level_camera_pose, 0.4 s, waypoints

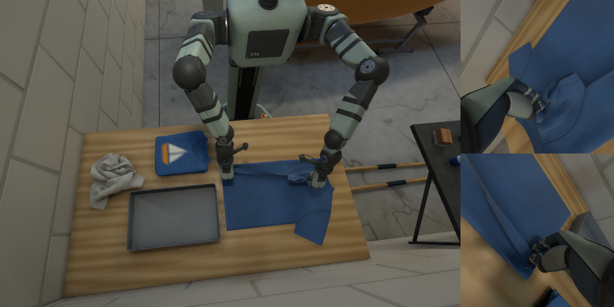R 20 946 275, -3 94 34, 11 34 -94, 0, tips 15 39 102, 20 49 106, 3 44 104, -10 41 102. L 363 919 235, -4 94 34, -9 -34 94, 0, tips 14 -39 101, 14 -50 105, 4 -45 104, -10 -43 102. Base. Camera 982, 3 94 35, 100 -3 0
R505736319497594534511534406000t500500500i500500500m500500500r500500500 L591730309496594534491466594000t500500500i500500500m500500500r500500500 B500500500

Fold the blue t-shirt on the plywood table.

R505739318496592538511538408000t501520488i497481491m501494497 L591738306496593537491463592000t502480489i503519492m500505498
